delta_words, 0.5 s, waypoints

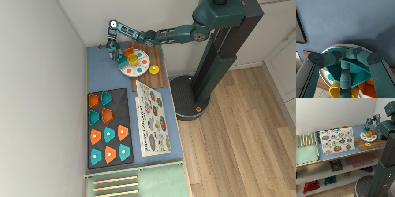R -303 1023 727, 5 93 -35, 43 30 85, 0, tips 0 -7 151, 7 4 151, -9 5 153. Base. Camera 1117, -6 93 37, 100 6 0

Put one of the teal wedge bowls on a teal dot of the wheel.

R right 7 down 10 near 1 ccw 1 tipleft 4 open 3t499512493i484494490m521486484 B500500500
